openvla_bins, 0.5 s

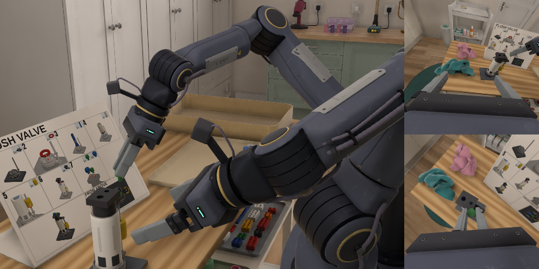R -166 68 1030, -47 87 16, -30 -33 89, 19. L -61 117 753, -76 37 53, 39 -40 83, 110. Base. Camera 670, -1 -94 -35

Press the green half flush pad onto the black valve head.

107 143 125 126 128 127 20 128 128 128 128 128 128 255 128 128 128
